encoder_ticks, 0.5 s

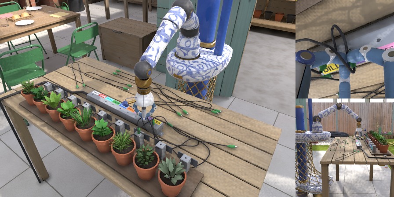R joints -21 54 -20 79 22 50 139, 611 88 60, 1 1 -100, -81 -59 -1, 3, tips 0 -4 133, 11 7 131, -11 6 132. Torso joints 560. Base. Camera 1224 580 736, -64 -50 -58, -60 80 -1
1809,2664,1823,2944,2295,2621,3626,3,0,-4,133,11,7,131,-11,6,132,560,0,0,2048

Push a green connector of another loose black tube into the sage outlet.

1810,2663,1823,2946,2295,2620,3624,30,0,-24,133,20,12,133,-21,12,133,560,0,0,2048
